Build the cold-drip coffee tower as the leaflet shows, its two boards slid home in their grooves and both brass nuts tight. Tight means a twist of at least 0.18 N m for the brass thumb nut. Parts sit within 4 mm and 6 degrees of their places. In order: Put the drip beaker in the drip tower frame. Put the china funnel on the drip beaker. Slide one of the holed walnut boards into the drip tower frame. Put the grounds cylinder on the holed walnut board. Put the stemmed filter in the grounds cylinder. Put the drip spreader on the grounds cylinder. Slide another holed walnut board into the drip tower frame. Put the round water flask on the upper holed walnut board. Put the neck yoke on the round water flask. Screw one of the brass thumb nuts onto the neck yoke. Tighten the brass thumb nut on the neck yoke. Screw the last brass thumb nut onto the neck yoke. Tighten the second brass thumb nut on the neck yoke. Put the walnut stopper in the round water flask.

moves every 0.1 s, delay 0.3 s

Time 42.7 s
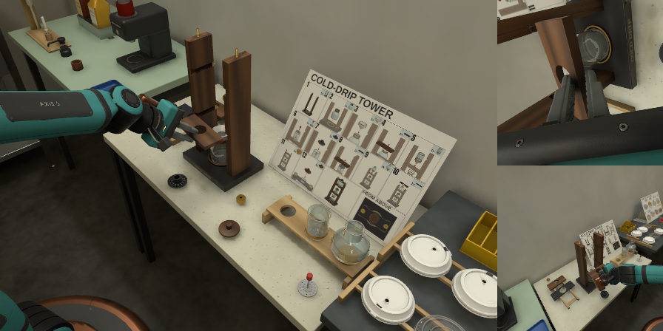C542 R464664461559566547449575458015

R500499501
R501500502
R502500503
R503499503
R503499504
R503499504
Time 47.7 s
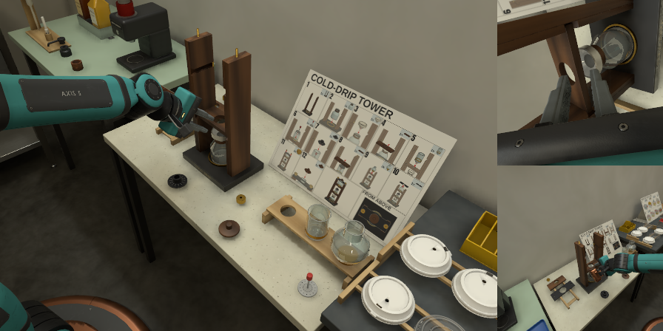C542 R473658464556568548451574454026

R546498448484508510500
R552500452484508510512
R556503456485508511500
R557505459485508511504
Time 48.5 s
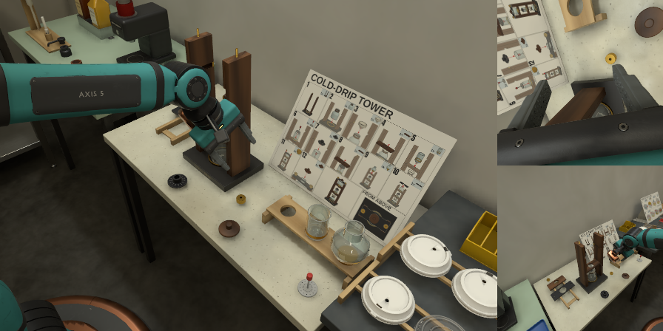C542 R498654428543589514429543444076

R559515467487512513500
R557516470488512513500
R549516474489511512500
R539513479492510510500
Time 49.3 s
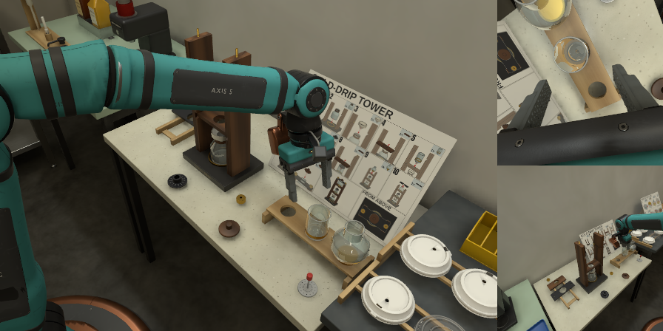C542 R536664407513597479410503457076

hold
R501512498500500499500
R503524496
R504533494
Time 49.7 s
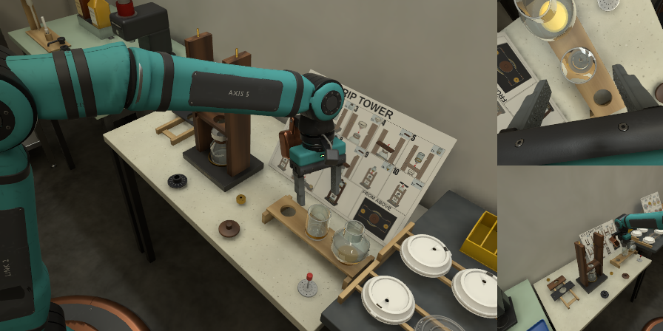C542 R539665405510597476409499459076

R503533493
R502528493
R501521495
R500512497
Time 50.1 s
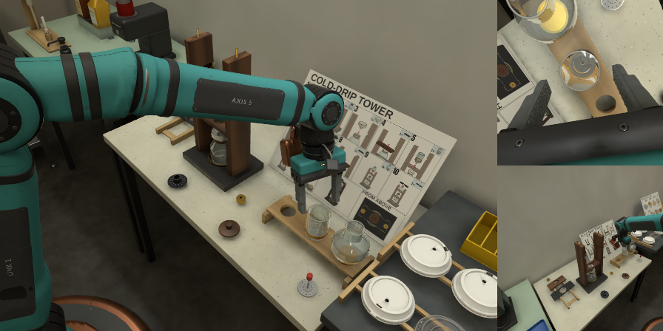C542 R540672404510597476409500459076

hold
R499500499
hold
hold
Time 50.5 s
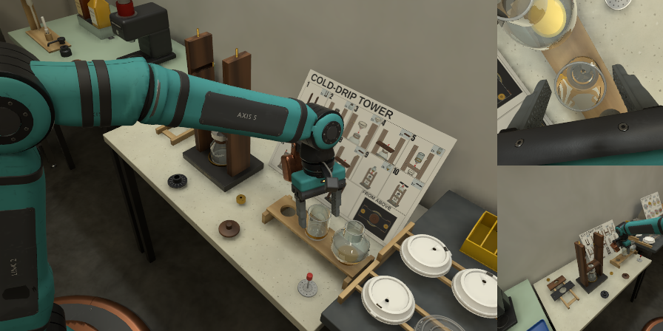C542 R541681402510597476409500459076

R499498500500500500460
R499498500500500500460
R499498500500500499460
R499499500500500499460
R499499500500500500490
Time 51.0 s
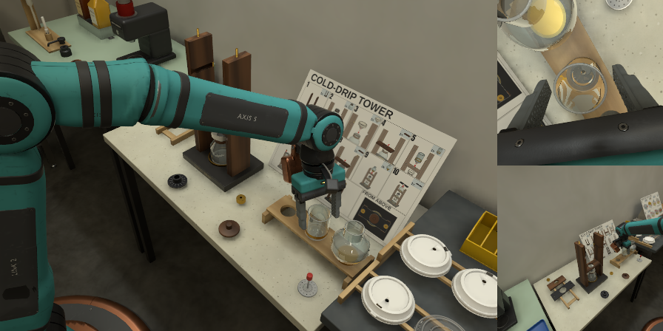C542 R541681402511597476409500459073

R499499500500500500490
R499499500500500500490
hold
hold
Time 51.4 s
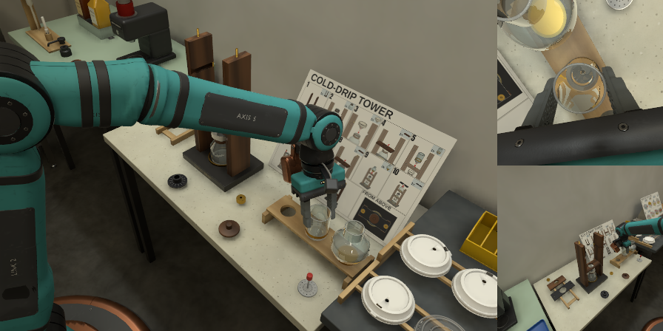C542 R541681402511597476409500459053

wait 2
R499487499
R497475500
R489465500500503500500
R478463502500506500500
R463463503500510500500
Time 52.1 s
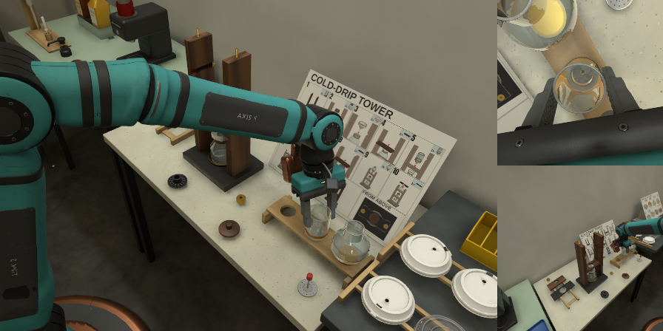C542 R541680402511597476409500459053

R451461504500513500500
R444460505500515500500
R442460507500515500500
R442460508500515500500
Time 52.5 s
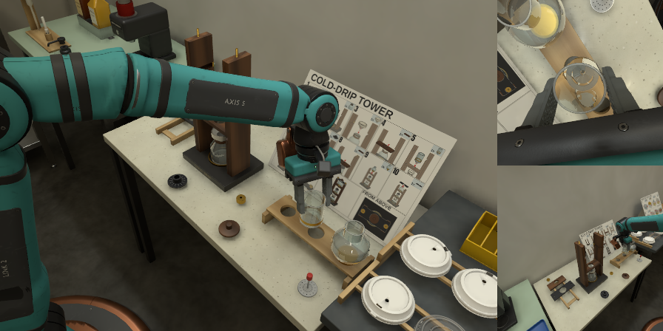C542 R535668403510597476406500465053

R443460510500515501500
R443459512500515501500
R444459514500515501500
R445458517500515500500
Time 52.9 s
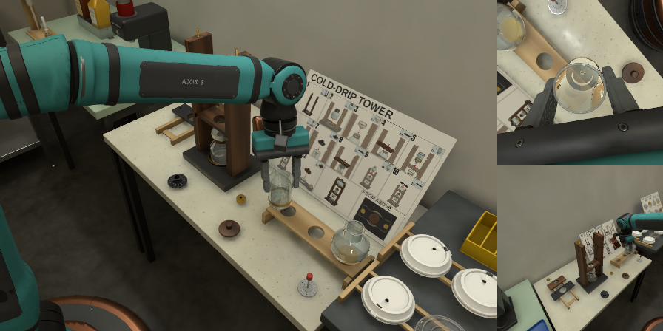C542 R515655405506596474402501482053

R446459519500516500500
R447459522500516500500
R448459524500516501500
R450459528500516501500
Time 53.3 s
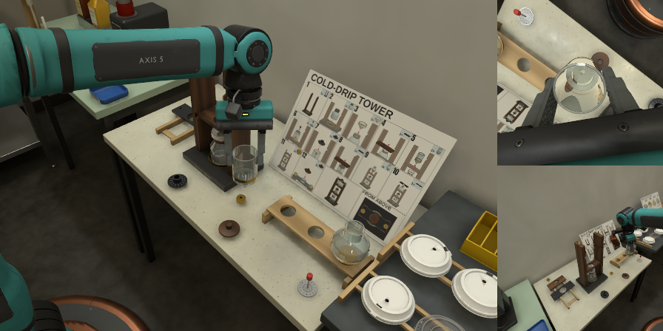C542 R496641409501596474400501500053

R452459532501516501500
R456461539501517500500
R461464545501518501500
R471471553500519501500
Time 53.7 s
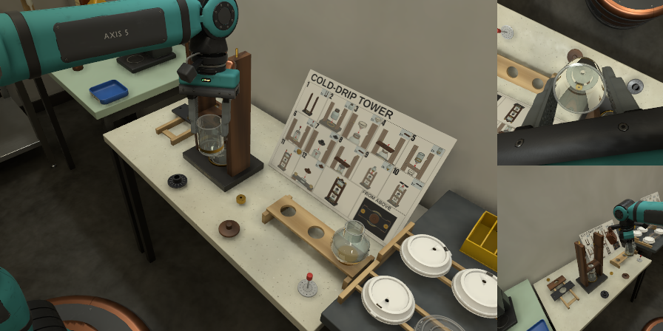C542 R478627418496596474402501519053

R481477560500520501500
R495487564500520501500
R507496565500519500500
R520508562500517500500
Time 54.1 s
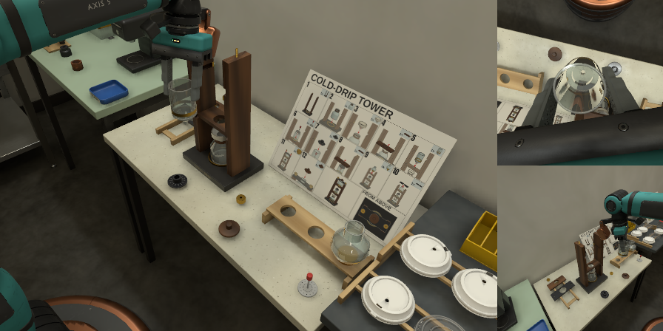C542 R464614432491597476408501540053

R529516558501515500500
R536523552501514500500
R538528546501512500500
R532535536500510500500
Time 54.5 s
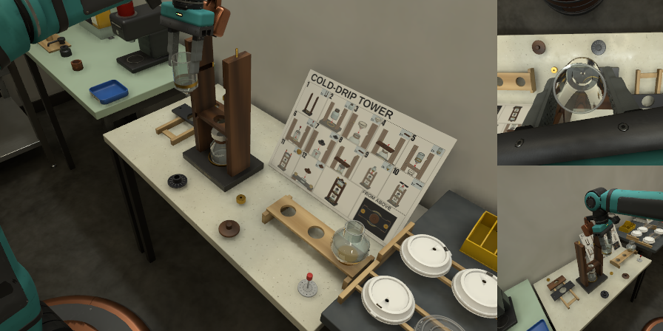C542 R464612455485597478420501560053

R523541525500507500500
R512542513
R505540505
R501536501
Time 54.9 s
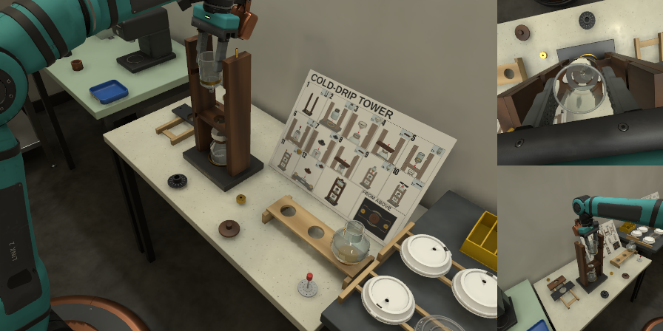C542 R477621472482596481430501571053

R499532499
R499521499
hold
hold
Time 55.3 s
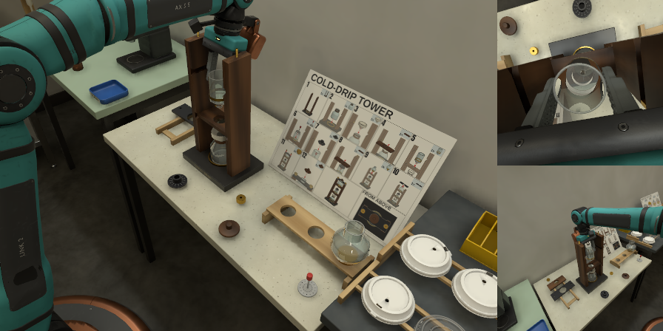C542 R480636476481596482432501574053

hold
R499505499
R499512499
R499517499
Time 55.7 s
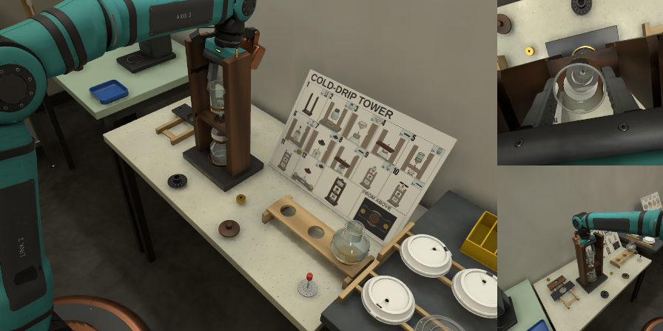C542 R480642476481597482432501574053

R499518500
R499516500
R499512500
R499506499
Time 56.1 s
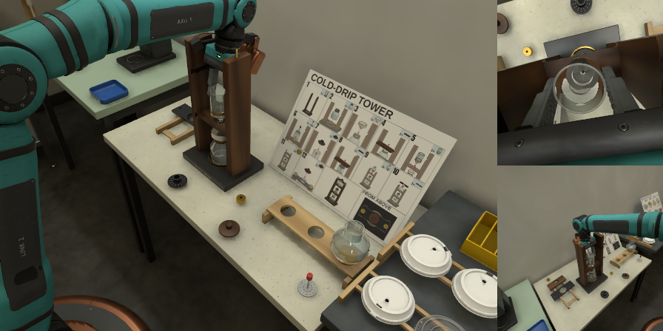C542 R480646476481596482432501574053

hold
hold
hold
R499499500500500500512
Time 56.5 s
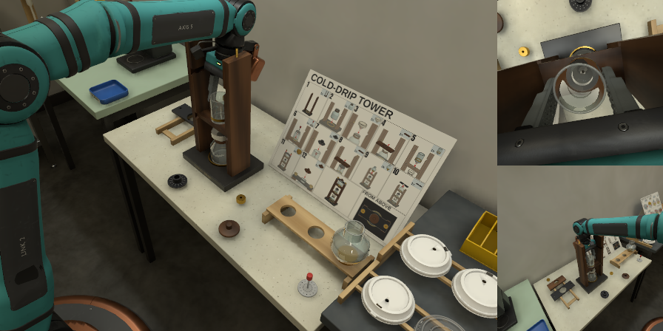C542 R480651476481597482432501574053

hold
hold
hold
hold
hold
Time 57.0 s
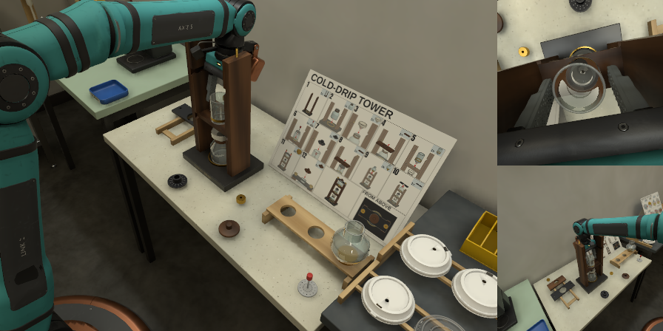C542 R480651476481597482432501574065

R501488501
R502476502
R501468500
R497466497
R491469492
R486471487
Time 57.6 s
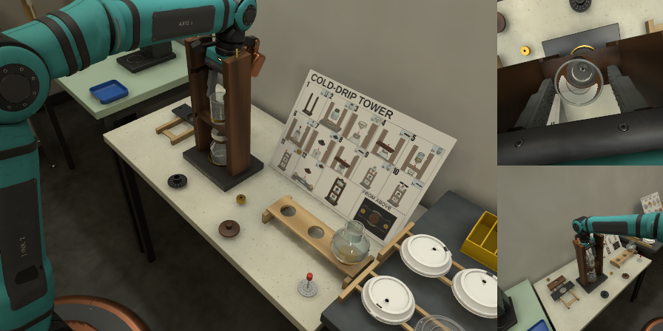C542 R480646476481597482432501574065

R482474484
R481474483
R480474483
R481474482501500500500
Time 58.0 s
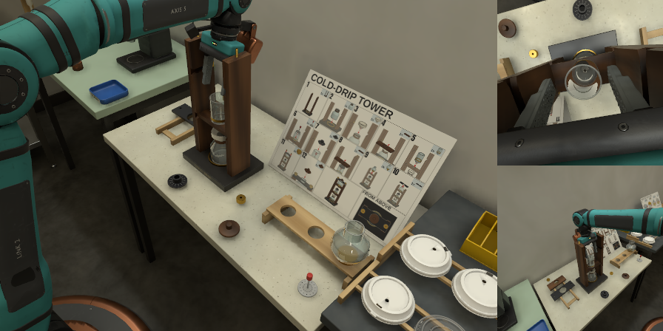C542 R477636473481597482432501574065

R481469476502498498500
R484465468504496497500
R491462458508492495500
R502465450511488493494
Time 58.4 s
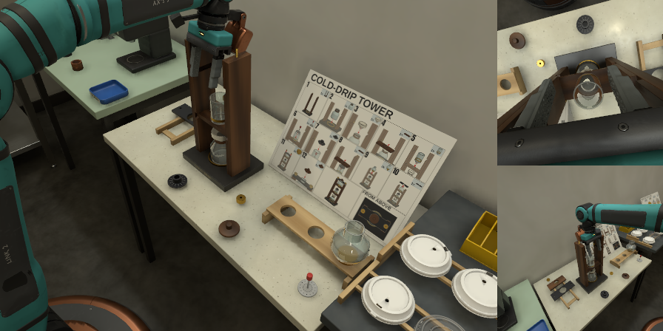C542 R471627467481597483432500573065

R513475445512486492500
R521486442510485493491
R528499443508486494500
R533509445506486495492
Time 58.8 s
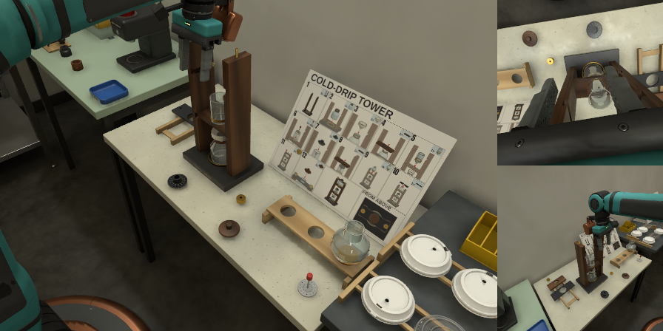C542 R469615452489599491425498566059

R535519447504488496500
R536526450502489496494
R537531453500491497500
R537534455499491497495
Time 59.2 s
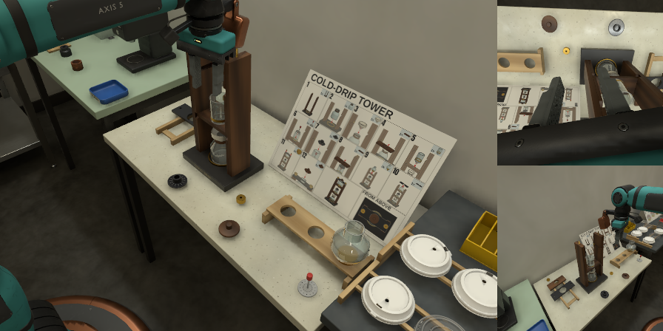C542 R479615433496600500414497551042

R537537457499492498500
R536538458499493498500
R536539459499493498500
R536541459499494498500
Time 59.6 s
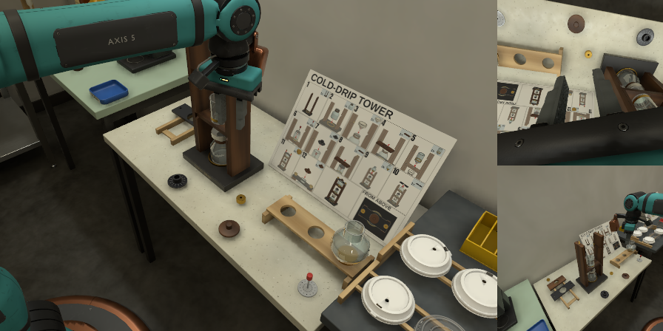C542 R493626417499600501409499541031

R535542460499494499500
R534544461498494499500
R533544462498495499500
R532545462499495499500
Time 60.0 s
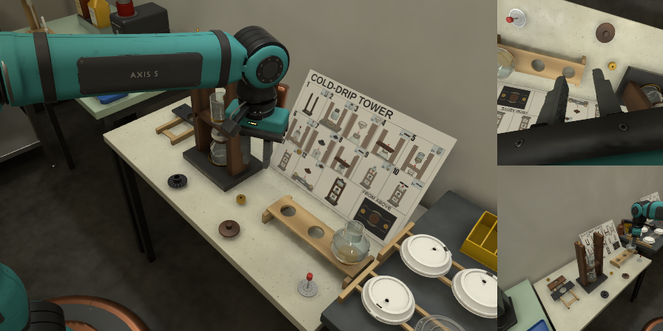C542 R506640402501600501406501533031

R532545463499496500500
R531546462500496500500
R530546463500496500500
R528545463500496500500
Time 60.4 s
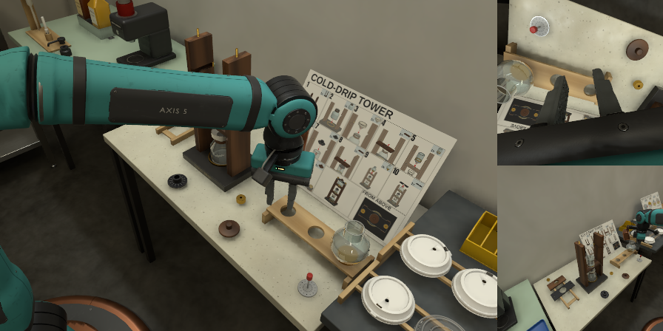C542 R518656389501600500404501527031

R524540468500497500500
R520532474500498500500
R512519484
hold
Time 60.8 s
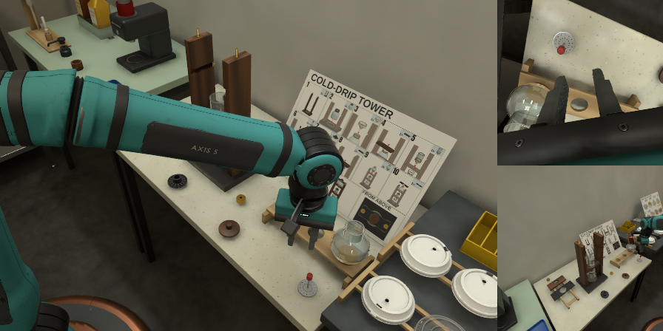C542 R529672376500600500402500522031

R500501498
hold
hold
R499508500
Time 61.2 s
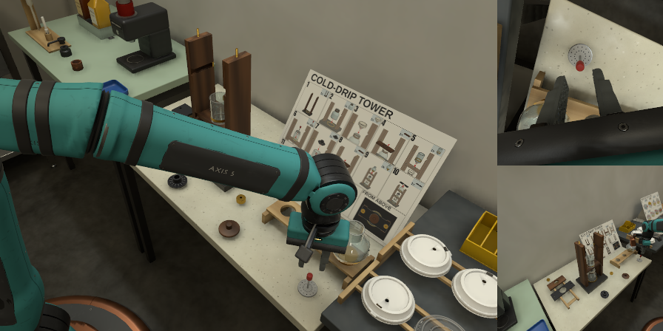C542 R533679371500600500402500521031

R500517501500499501500
R500524501
R500524501
R499519500
R498514500
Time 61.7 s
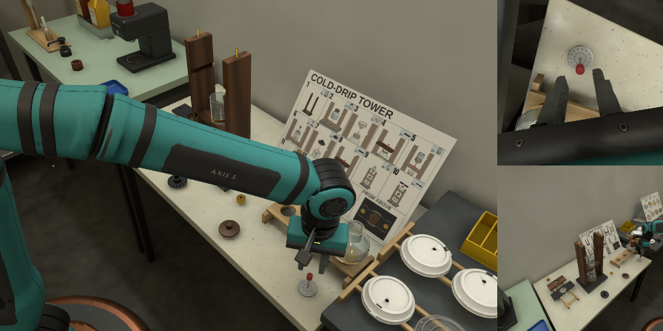C542 R533683371500600500402500520031

R498508499
hold
hold
hold
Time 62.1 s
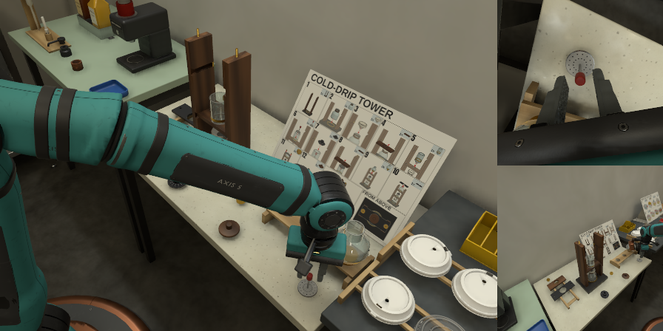C542 R533690371499600500402499520031

R499499500499500499469
hold
R499499500500500500500
hold
hold
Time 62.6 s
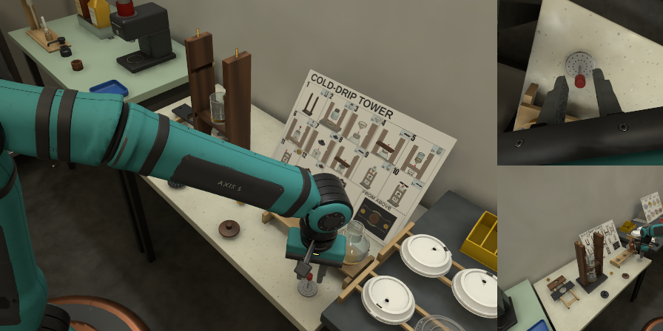C542 R533691371500600500402500520027

hold
R496485502
R492471505500501500500
R484455511500502499500
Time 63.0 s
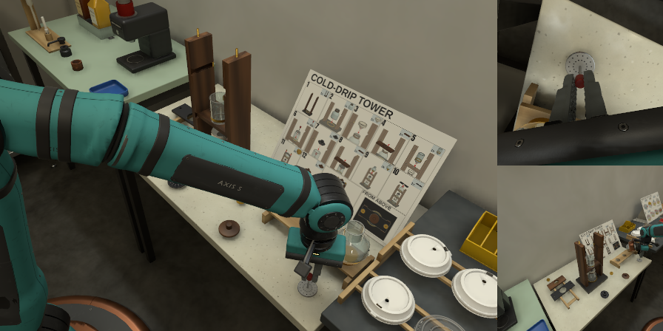C542 R533691371499600500402500520011

R476448516500503500500
R470444521500504500500
R468444523500504500500
R466445526500503500500
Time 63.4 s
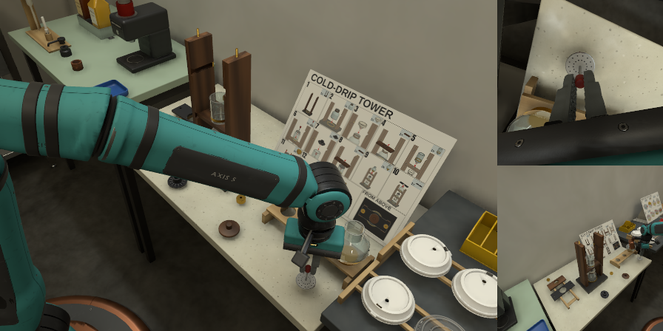C542 R531683373500600500402500521011

R465448528500503500500
R465449531500503501500
R465451533501503501500
R464453535501503501500
